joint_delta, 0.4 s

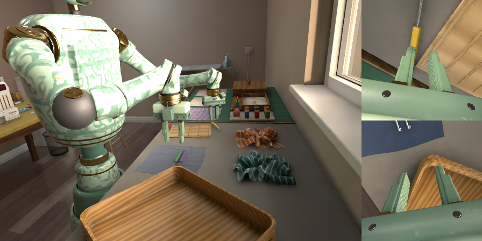R joints 64 31 -71 105 107 -122 20, 433 -126 150, 0 0 -100, 100 -1 0, 39. L joints 35 34 -24 81 83 -122 -8, 492 354 60, -1 0 -100, -90 -44 1, 20. Torso joints 369. Base. Camera 670 -792 454, -28 90 -33, 96 27 -8

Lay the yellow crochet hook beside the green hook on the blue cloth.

L494492503442446569443500 B500500500
